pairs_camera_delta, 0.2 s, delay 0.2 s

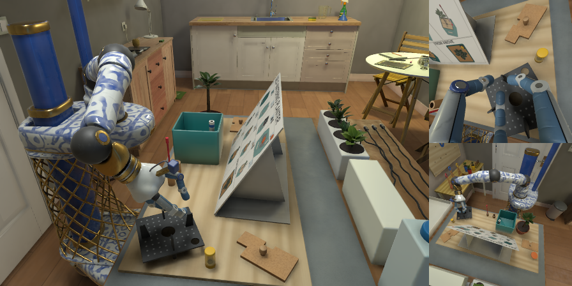R -83 147 719, 61 57 55, -45 82 -35, 28, tips 0 -22 147, 19 11 146, -19 11 146. Base. Camera 583, -2 -88 -48

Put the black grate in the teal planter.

position x=-1 y=+3 z=+3 rotation rx=+0.1 ry=-0.2 rz=+0.1 grip=+1 thumb thumb_x=+0 thumb_y=+1 thumb_z=+0 index index_x=+0 index_y=+0 index_z=+0 middle middle_x=+1 middle_y=+0 middle_z=+0 | base forward=+0 left=+0 turn_left=+0.0
